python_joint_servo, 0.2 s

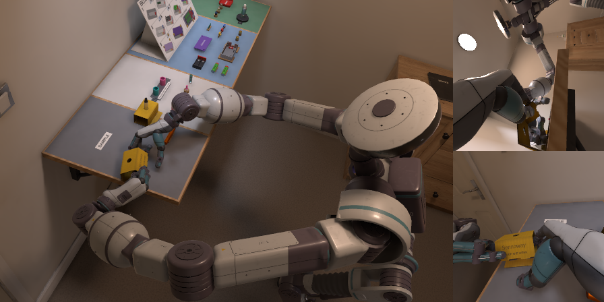R joints 87 29 -52 93 64 -58 56, 827 62 27, -18 66 -73, 98 15 -11, 53, tips 22 8 154, 21 108 154, 8 54 93. L joints 121 37 -122 61 26 91 8, 808 127 62, 21 -95 -23, 75 31 -58, 0, tips 23 -49 153, 25 -67 154, 9 -56 78. Torso joints 358. Base. Camera 402 851 1222, 11 -63 -77, -93 -34 15
right.servo_j([1.518, 0.503, -0.909, 1.621, 1.117, -1.017, 0.981])
right.gripper.move(0.053)
right.move_thumb(0.022, 0.008, 0.154)
right.move_index(0.021, 0.108, 0.154)
right.move_middle(0.008, 0.054, 0.093)
left.servo_j([2.107, 0.646, -2.133, 1.070, 0.461, 1.595, 0.147])
left.gripper.move(0.000)
left.move_thumb(0.023, -0.049, 0.153)
left.move_index(0.025, -0.067, 0.154)
left.move_middle(0.009, -0.056, 0.078)
torso.move(0.358)
base.move(0.000, 0.000, 0.000)

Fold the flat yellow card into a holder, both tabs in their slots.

right.servo_j([1.521, 0.495, -0.918, 1.599, 1.128, -1.038, 0.983])
right.gripper.move(0.055)
right.move_index(0.017, 0.112, 0.154)
left.servo_j([2.144, 0.648, -2.162, 1.090, 0.388, 1.553, 0.034])
left.move_thumb(0.024, -0.078, 0.140)
left.move_index(0.030, -0.039, 0.141)
